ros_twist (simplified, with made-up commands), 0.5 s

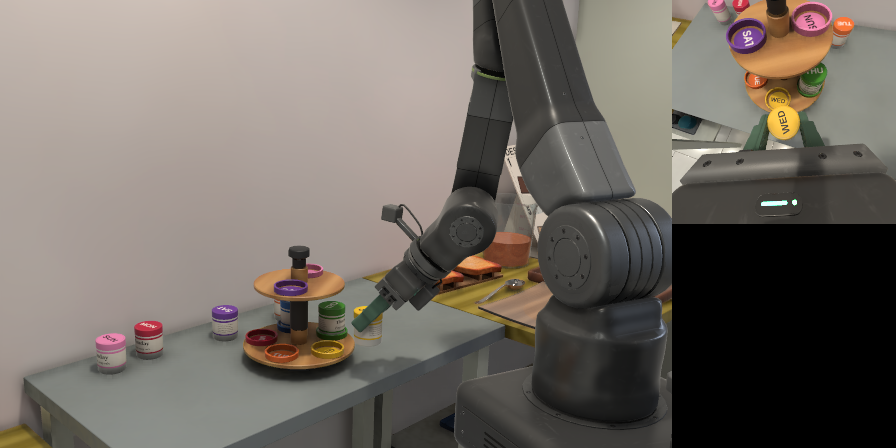R 399 128 887, 52 41 -75, 63 -78 0, 41. Camera -567 652 1309, 87 -42 -24, -43 -90 1

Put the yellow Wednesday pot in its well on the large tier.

twist: {linear: {x: -0.010, y: 0.046, z: 0.004}, angular: {x: -0.01, y: -0.01, z: -0.03}}
gripper: {position: 0.037}
